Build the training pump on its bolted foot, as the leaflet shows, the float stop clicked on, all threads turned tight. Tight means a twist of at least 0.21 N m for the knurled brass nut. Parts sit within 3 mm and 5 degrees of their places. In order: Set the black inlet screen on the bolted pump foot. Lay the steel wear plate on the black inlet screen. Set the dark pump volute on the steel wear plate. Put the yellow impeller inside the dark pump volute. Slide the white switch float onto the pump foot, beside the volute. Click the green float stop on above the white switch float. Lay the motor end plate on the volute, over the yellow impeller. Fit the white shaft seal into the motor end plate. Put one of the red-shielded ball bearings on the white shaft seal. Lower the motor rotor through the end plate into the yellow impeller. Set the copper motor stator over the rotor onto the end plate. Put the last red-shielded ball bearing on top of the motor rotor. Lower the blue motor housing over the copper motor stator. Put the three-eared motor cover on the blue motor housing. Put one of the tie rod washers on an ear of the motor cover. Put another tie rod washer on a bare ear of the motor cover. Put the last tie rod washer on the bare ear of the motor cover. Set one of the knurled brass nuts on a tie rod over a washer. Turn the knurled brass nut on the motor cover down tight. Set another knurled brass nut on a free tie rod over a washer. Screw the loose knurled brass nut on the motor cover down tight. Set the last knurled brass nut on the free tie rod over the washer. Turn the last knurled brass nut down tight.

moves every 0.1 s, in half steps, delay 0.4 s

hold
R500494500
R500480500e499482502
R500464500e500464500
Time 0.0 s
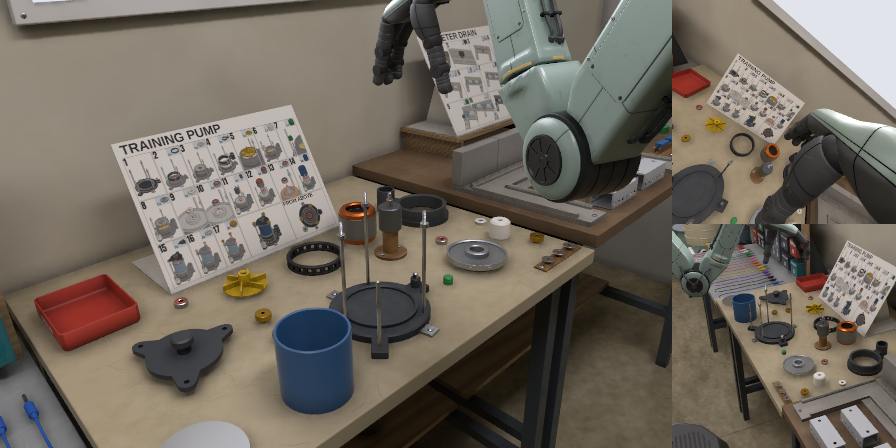C524 R526537467500600500440500580115t519487648i527625649m505626650r484626645e565549399

R500458500e501458498
R501466498e501462496
R500478500e501476496
hold
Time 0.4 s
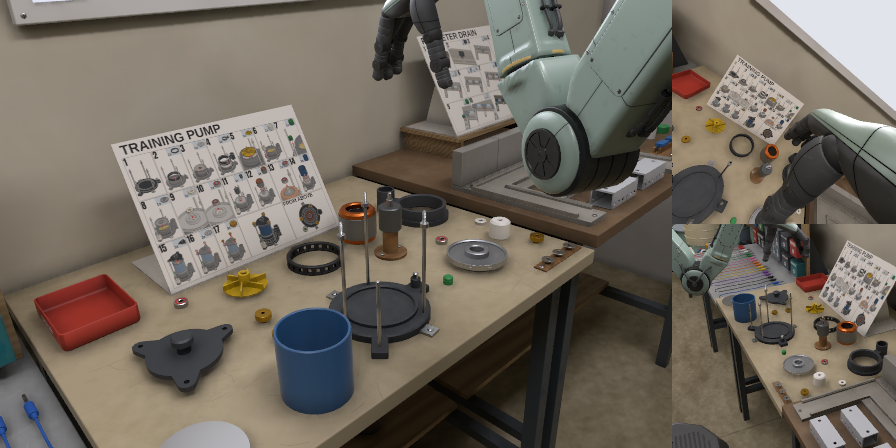C524 R526532467500600500440500580115t519487648i527625649m505626650r484626645e564545399

hold
R500500500
hold
hold
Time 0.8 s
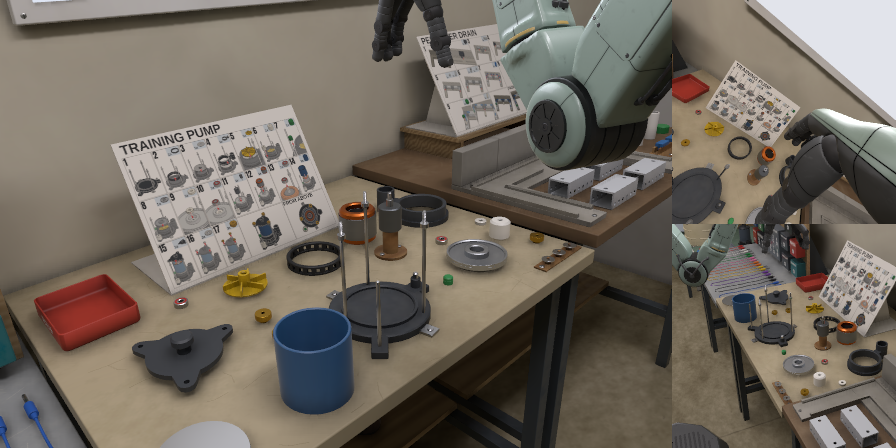C524 R526527467500600500440500580115t519487648i527625649m505626650r484626645e565540399

B500500497
B500500487
B500500476
B500500473
B500500481
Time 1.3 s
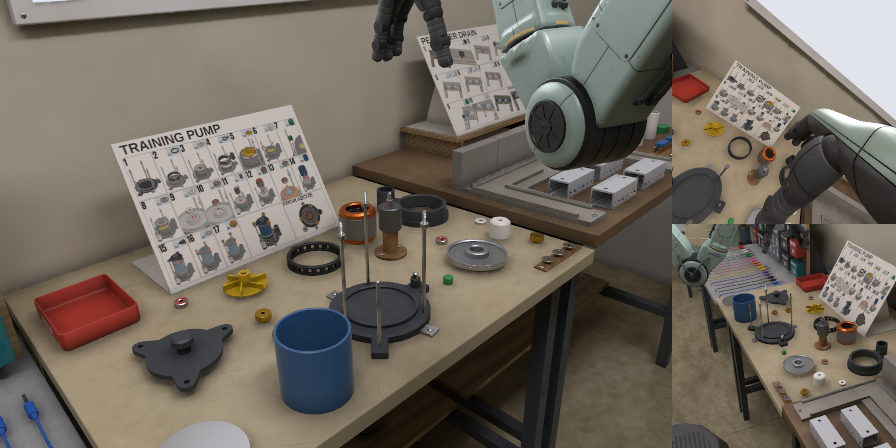C524 R526527467500600500440500580115t519487648i527625649m505626650r484626645e565540399

hold
hold
hold
B500500500
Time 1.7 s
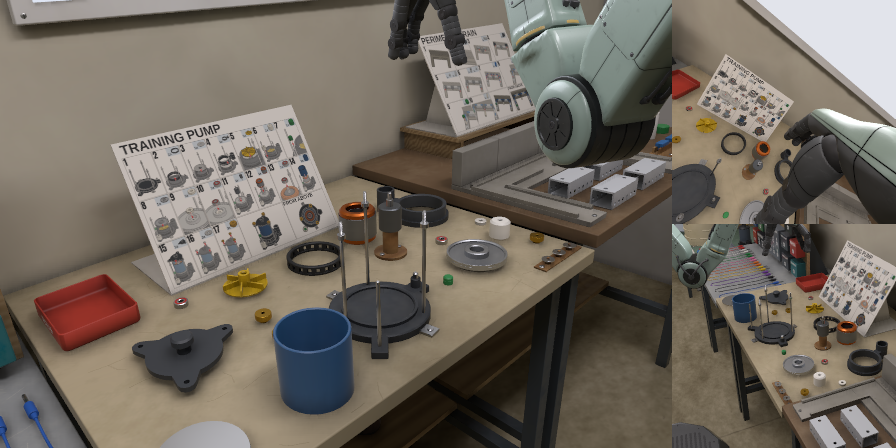C524 R535527472500600500445500584115t519487648i527625649m505626650r484626645e569540401

Ri501500500r500490501
Ri502500500m502500500r500456495
Ri503500500r502427464
Rm502500500r503440441
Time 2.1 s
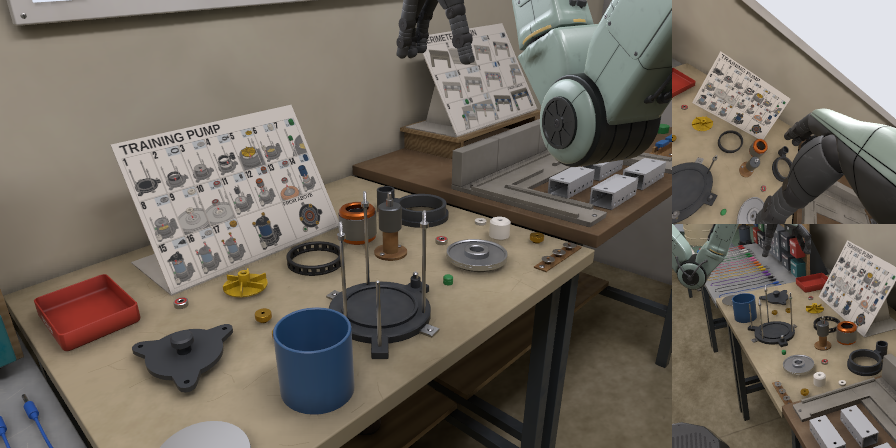C524 R535527472500600500446500584115t519487648i527625649m505626650r484626645e569540401

Rr503472448
Rm501500500r501496472
Rr500500490
Rr500500495
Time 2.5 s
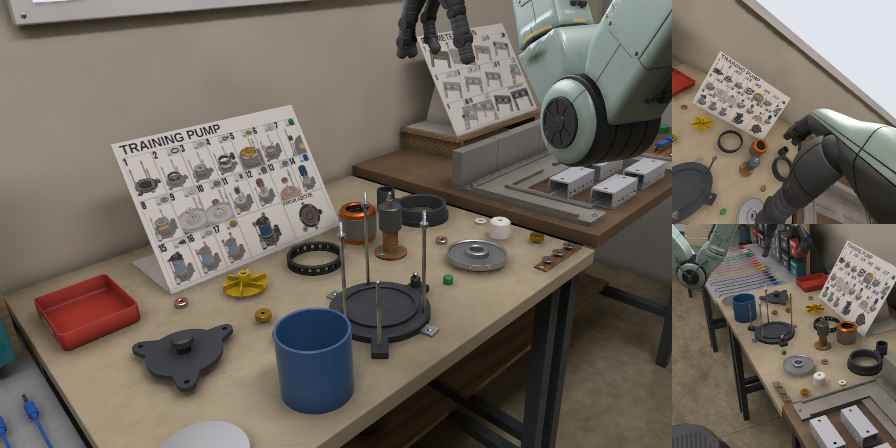C524 R536527472500600500446500584115t519487648i530625649m507626650r485561623e569540401

R493508502
R481522509500502500500
R465540514500504500500
R451558519500504500500
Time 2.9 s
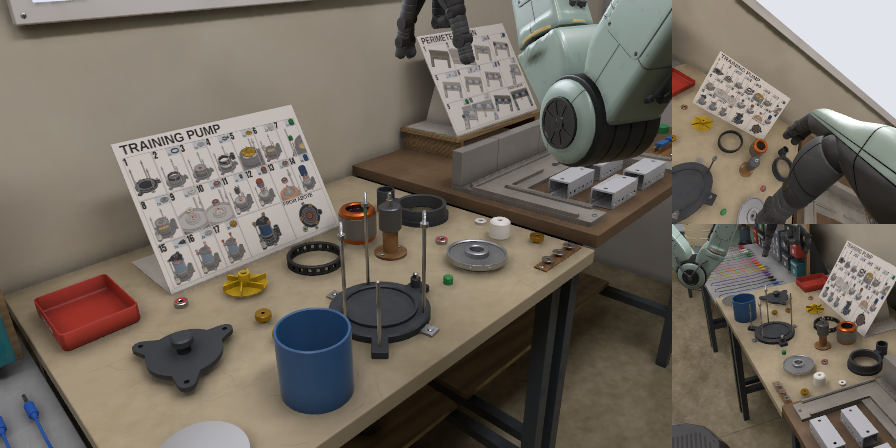C524 R536527472500600500446500584115t519487647i530625649m508626650r487548582e569540401

R443572523500504500500
R441578523502506501500
R442580524502506501500
R442580524502506501500
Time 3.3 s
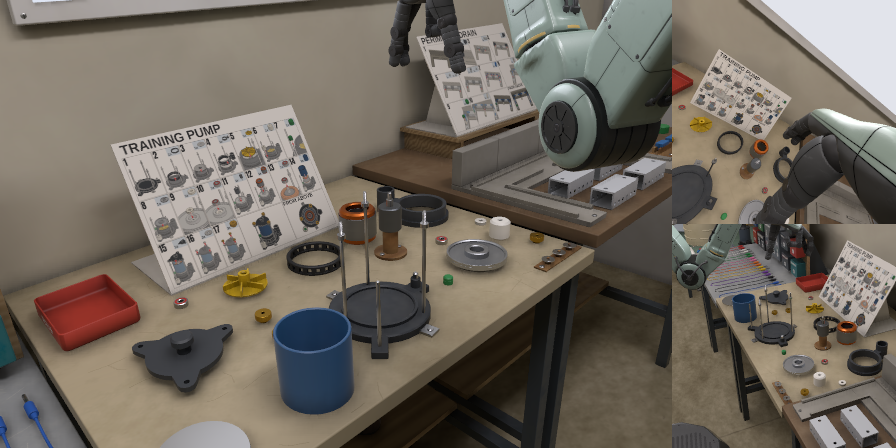C524 R530534474500600500447500585115t519487647i530625649m508626650r487548580e567541397

R444580526504508501500
R443582523504508501500
R445584521503506502500
R445584521503506502500
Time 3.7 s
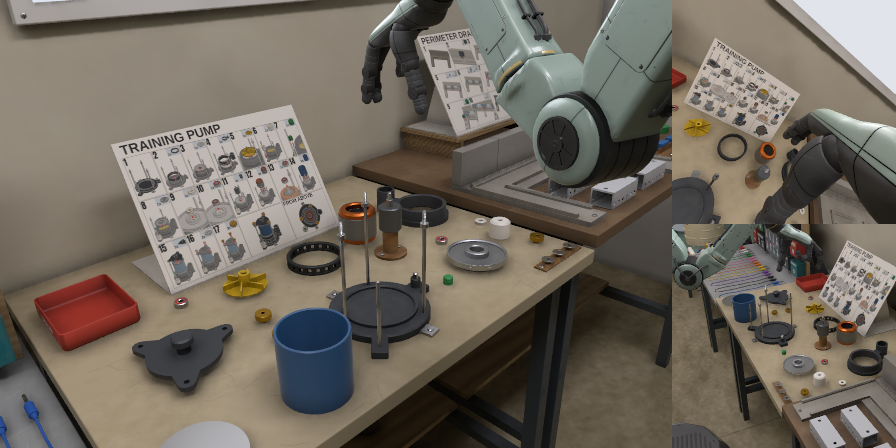C524 R518551480500600499451501587115t519487647i530625649m508626650r487548580e564543392

R446582522503506502500
R443582523503506502500
R443582523502506501500
R443582520502506501500
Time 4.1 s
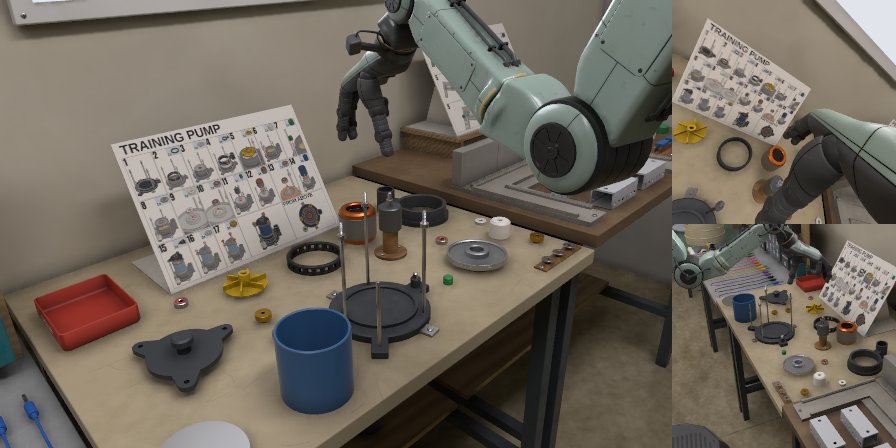C524 R505569485500600500456500590115t519487647i530625649m508626650r487548580e561543390

R445580521503506502500
R451576519503506502500
R456572515503504502500
R464570511
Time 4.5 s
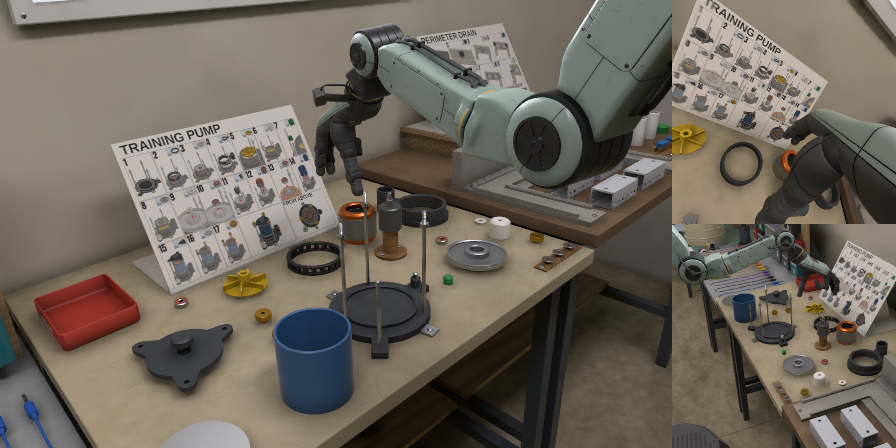C524 R493587490500600499460501591115t519487647i530625649m508626650r487548580e555540394

R473568510502502501500
R484552505502502501500
R496532502
R500516500
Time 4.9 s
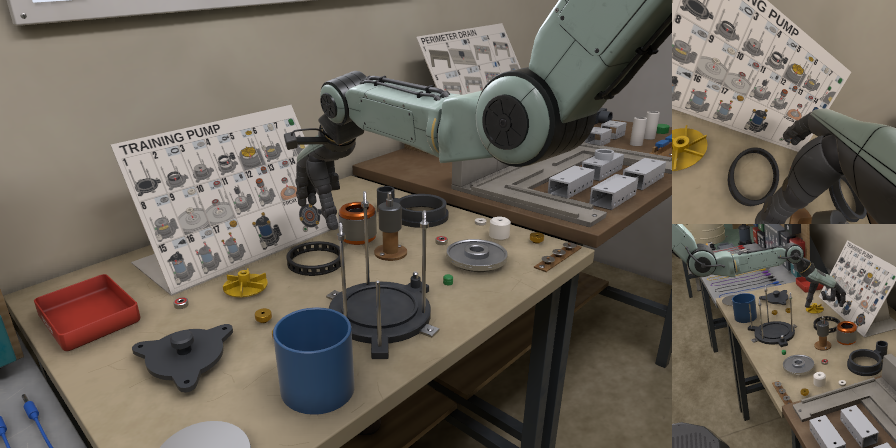C524 R483604494500600500463500593115t519487647i530625649m508626650r487548580e548535399

R502508501
R500504500
R500504500
hold
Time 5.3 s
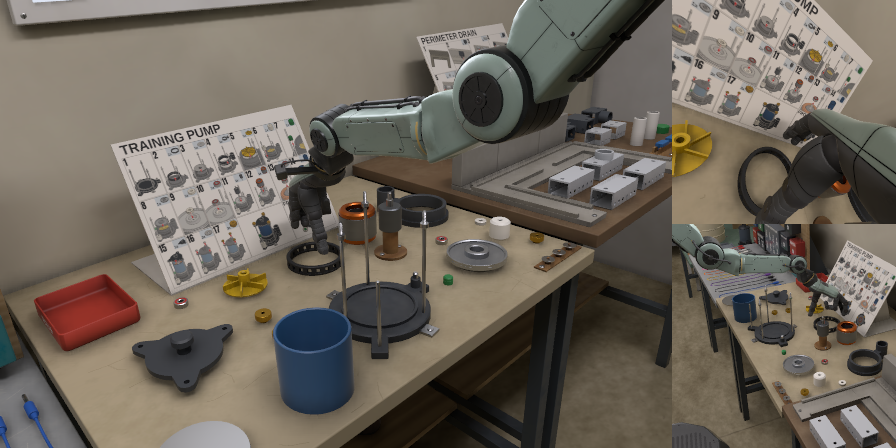C524 R480614495500600500463499593115t519487647i530625649m508626650r487548580e545531402

hold
hold
R504514501
R506530502
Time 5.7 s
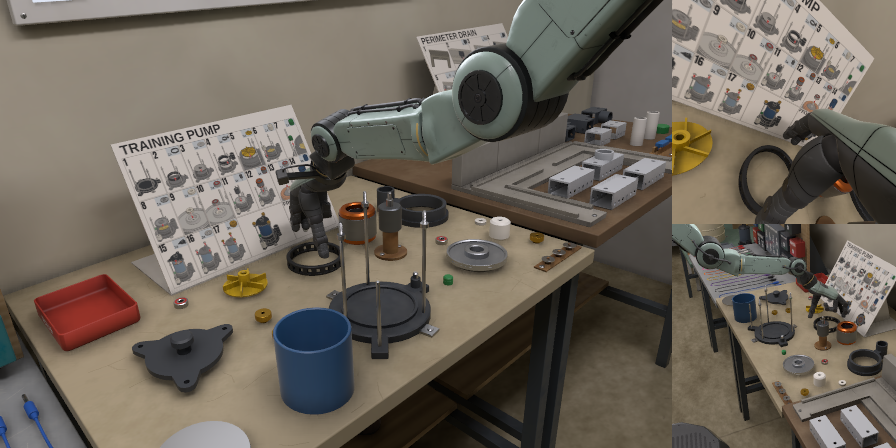C524 R480615495499600501463499593115t519487647i530625649m508626650r487548580e545531403

R506534502
R502532501502500501500
R500524500
R498514499
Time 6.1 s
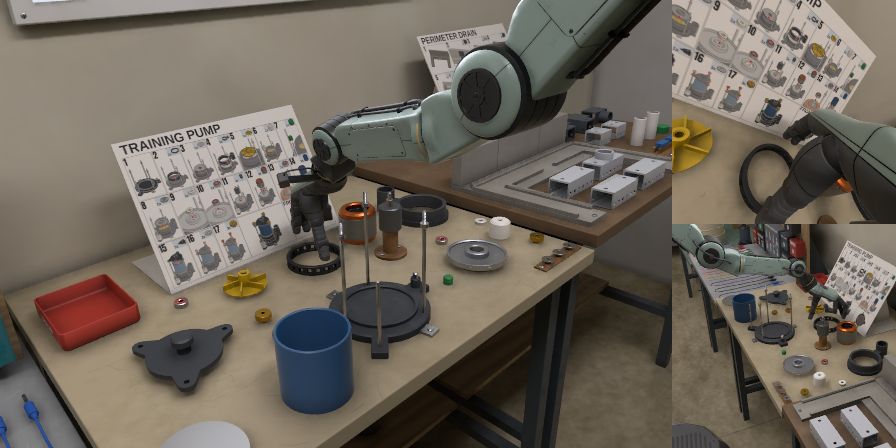C524 R480619495499600501463499593115t519487647i530625649m508626650r487548580e544530404

R501508498
R500502500
hold
Rt500502501i500496501m500498500
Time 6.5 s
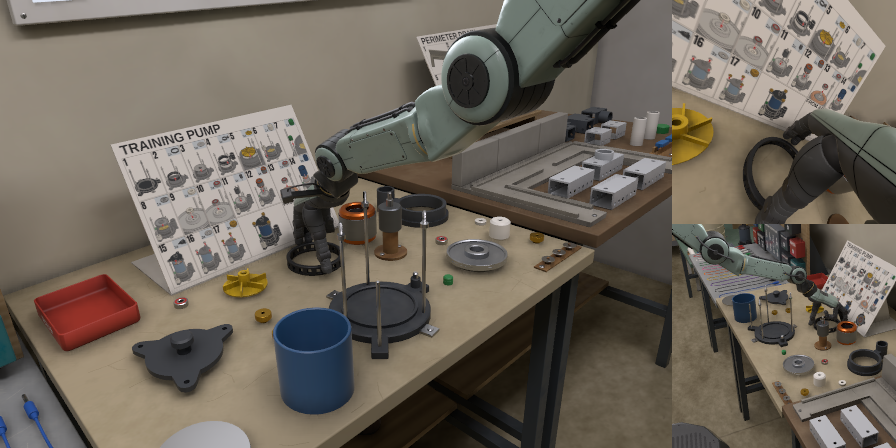C524 R481624495499600501463498593115t519487647i530625649m508626650r487548580e542527407

Rt500505501i500493501m500495500
Rt500506501i500493500m500495500
Rt500501500i501500500m500495500
Ri500501500m500495500
Rt500504502i500495501m500499500
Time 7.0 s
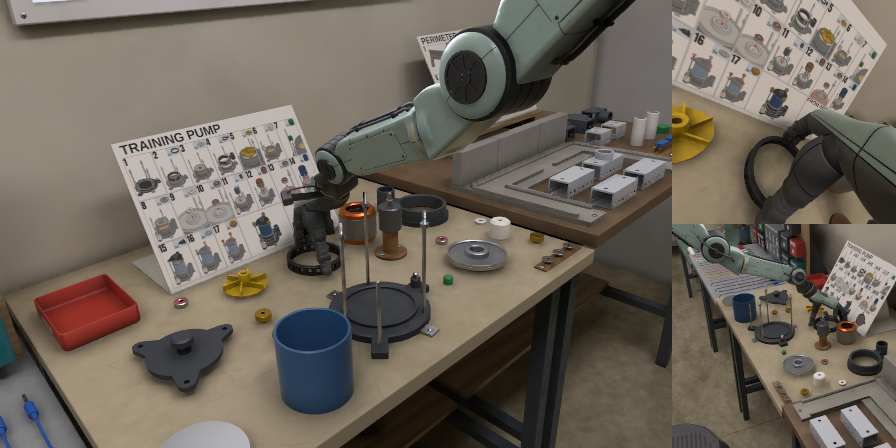C524 R481624495499600502463498593115t520488648i530622650m508625650r487548580e542526407

Rt500512504i499491502m500496501r500501497
Rt500520505i499489502m500492501r500500496
Rt500522504i499488501m500490500
Rm500491500r500500497
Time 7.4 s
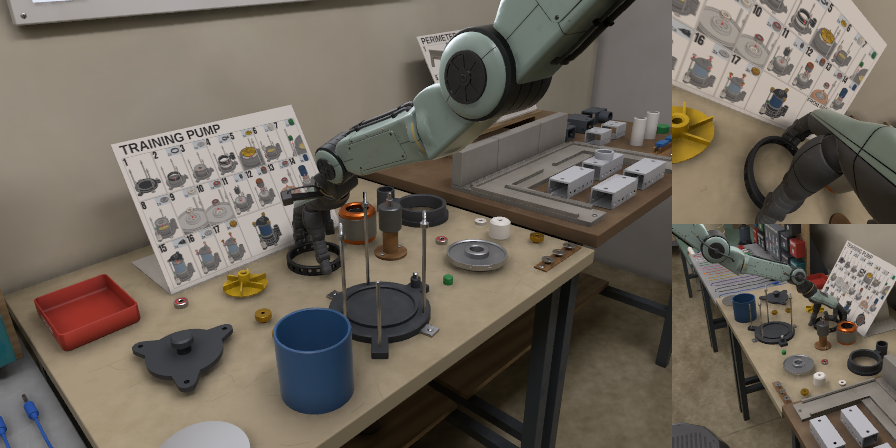C524 R481624495499600501463498593113t520488647i531620650m508620650r487548580e542526407

R500498500t500520504i500489502r500500497
R500492500r500500497
R500486500r500501497
R500480500r500501497
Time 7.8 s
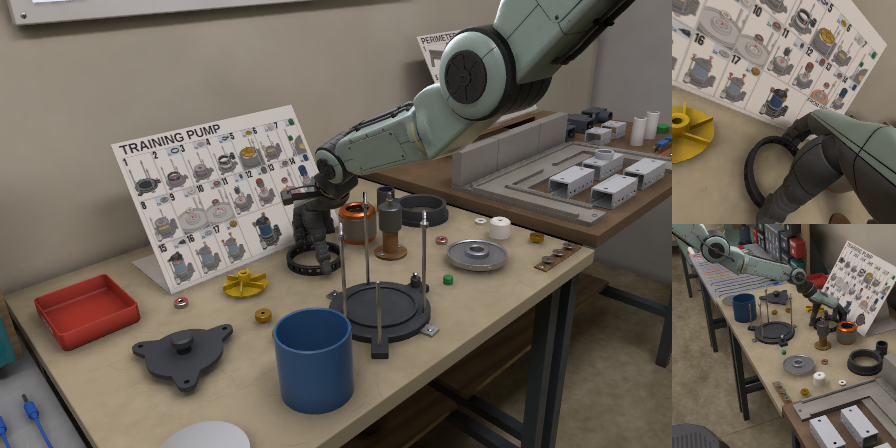C524 R481624495499600501463498593109t519490648i531619649m508619650r487548576e542526407

R500476500
R500476500t501520504i499489502r500501497
R500480500
R501490498
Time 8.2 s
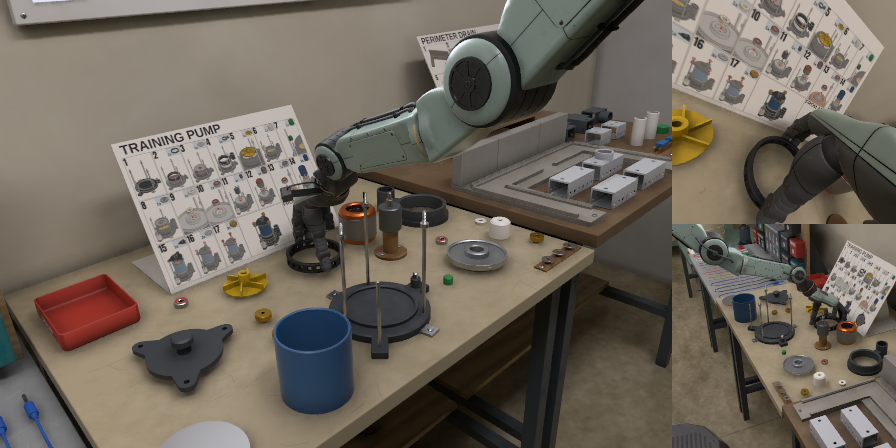C524 R481622495499600502463498593110t519490648i531619650m508619650r487549571e543529405

R500494500r500501498
hold
hold
R500480500500502500500
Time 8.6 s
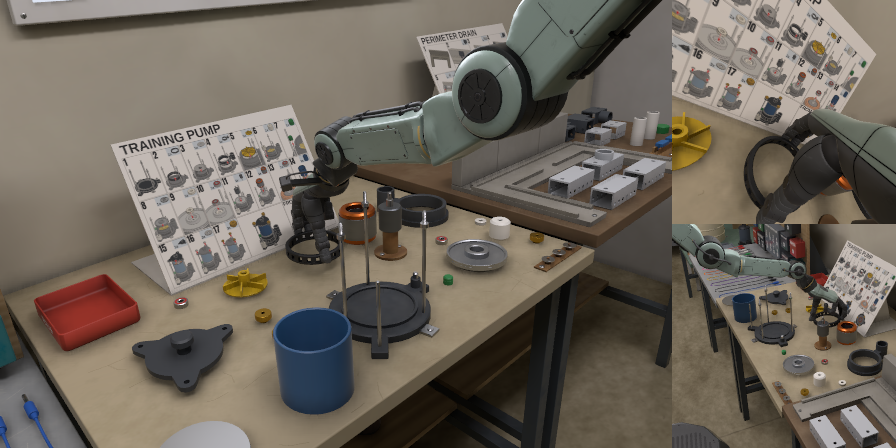C524 R481617495499600502463498593110t519490648i531619650m508619650r487550569e545531403

R502456497
R506438489498506499500
R510428483498510499500
R514420478498514499500
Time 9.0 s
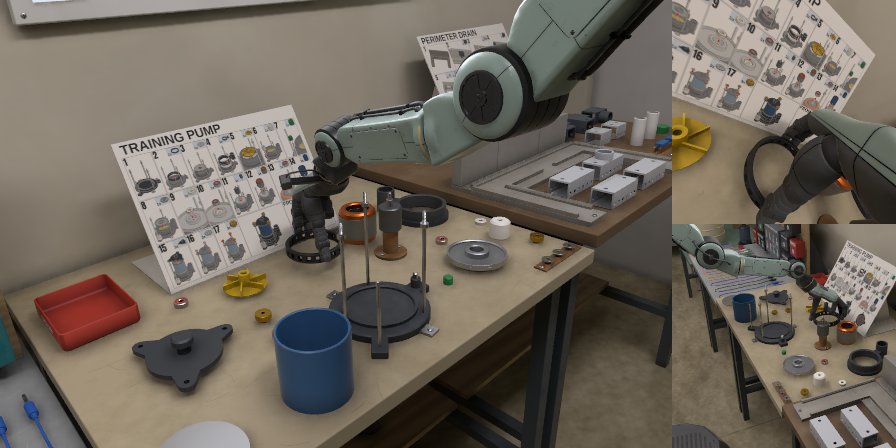C524 R481616495499600502464498593110t519490648i531619650m508619650r487551567e545532402

R519418471498516499500
R521416465497520498500
R525414459497522498500
R527414453497524498500
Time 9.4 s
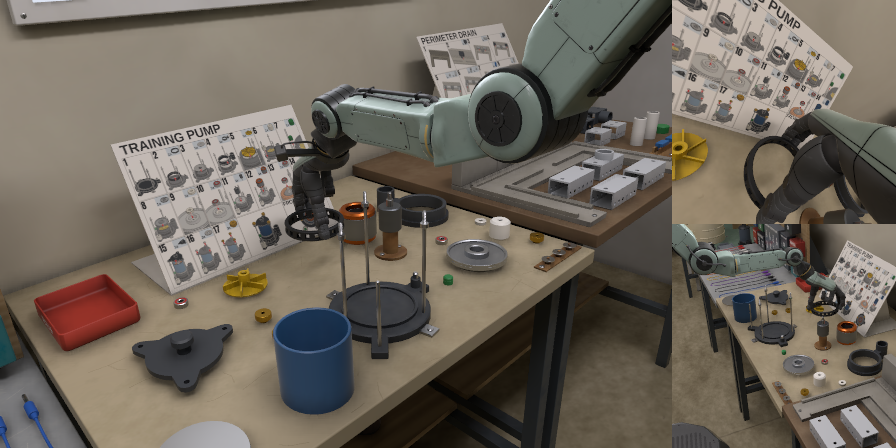C524 R483600492499600501471498596110t519490648i531619650m508619650r487551567e549537395

R532420447497526498500
R538430439497528498500
R542444429497528498500
R547462420497528498500t501519504i498488502
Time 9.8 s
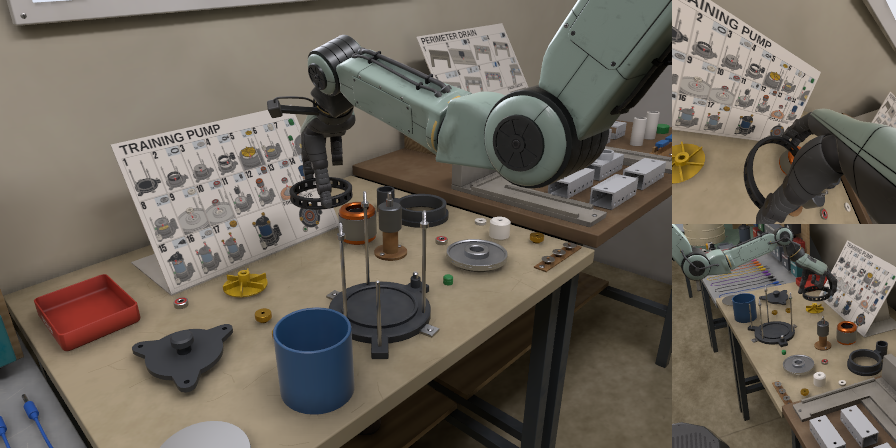C524 R488581483499600501487499599110t519490648i531619650m508619650r487551567e552541389

R549480414497530498500
R550492413496530499500
R549502414497528500500
R541514428497524500500
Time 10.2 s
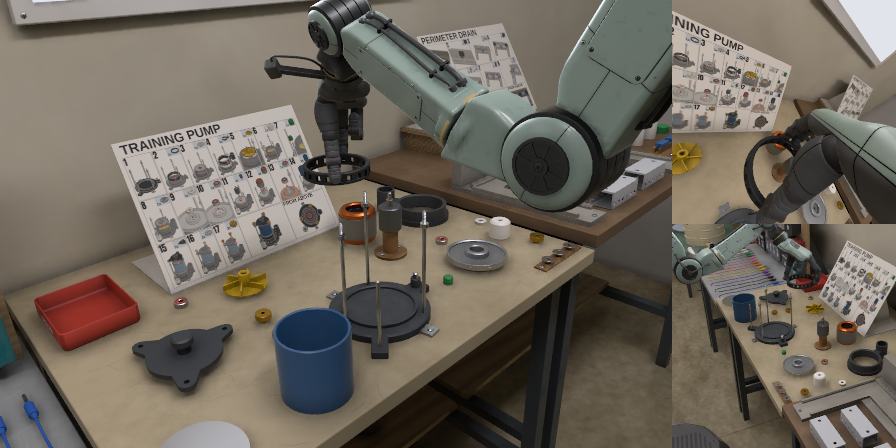C524 R497568467499600500508500600110t519490648i531619650m508619650r487551567e555545380

R529532451497516498500
R515552474497510498500
R506566492
R501572498
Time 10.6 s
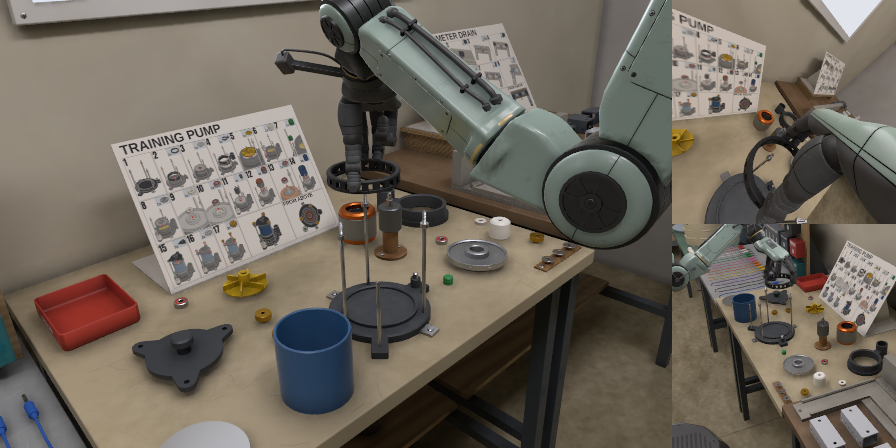C524 R507568449497600500528501596110t519490648i530619650m508619650r487551567e563550369

R500574500
R500572500
R501572498
R501574498
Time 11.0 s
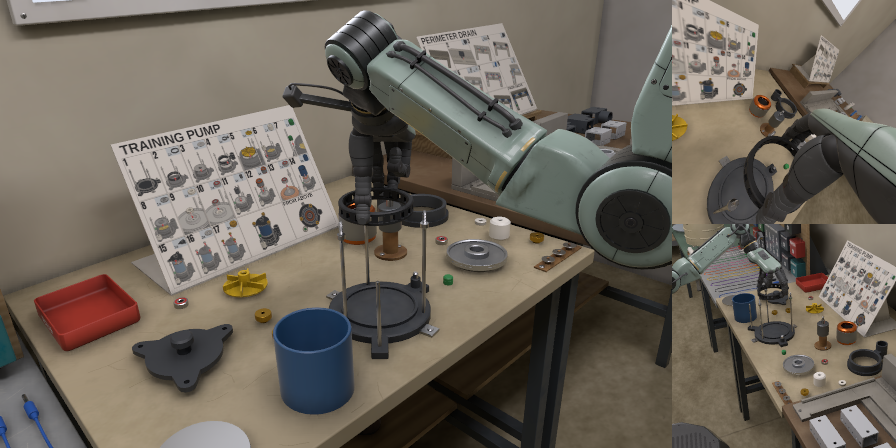C524 R509582446498600499533502594110t519490648i530619650m508619650r487551567e567551364

R500572500
R500572500
R501572498
R501562498t500518504
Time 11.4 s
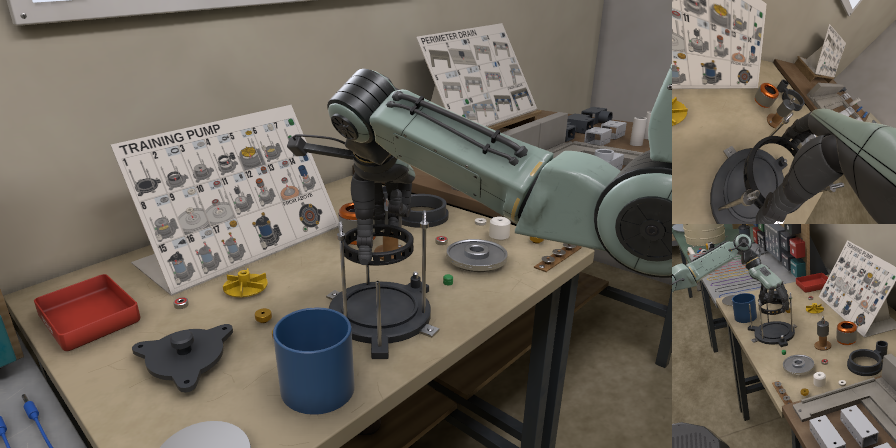C524 R509598446498600498533502595110t519490648i530619650m508619650r487551567e570552362

R500542500
R500522500
R500512500
R500506500
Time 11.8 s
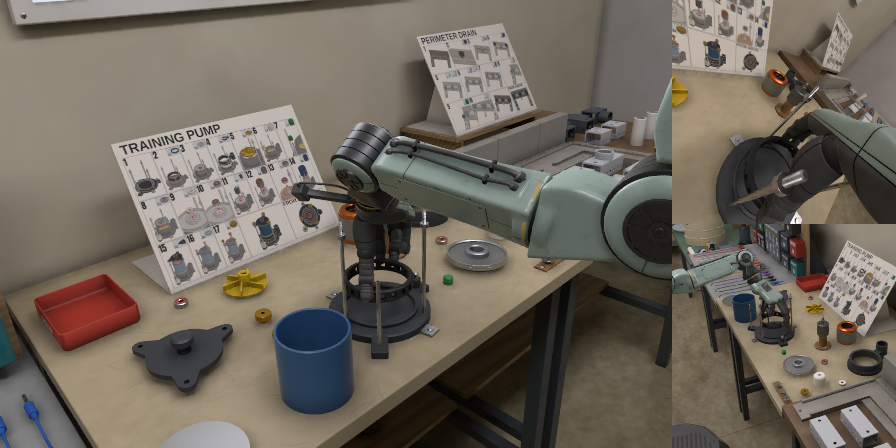C524 R509613446498600498533502595110t519490648i530619650m508619650r487551567e571552362

R500502500
R500502500
hold
hold
